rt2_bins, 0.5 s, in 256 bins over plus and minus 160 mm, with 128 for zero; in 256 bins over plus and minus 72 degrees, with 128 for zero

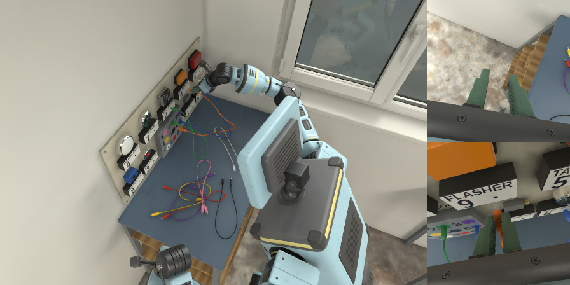R 720 -398 294, 71 1 -71, 1 -100 0, 11. L 450 416 293, 41 9 -91, 18 -98 -1, 28. Base. Camera 177 586 1279, 25 -57 -78, -91 -42 1

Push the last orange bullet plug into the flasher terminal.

0 142 127 127 128 129 128 255 128 128 128 128 128 128 190 128 128 128
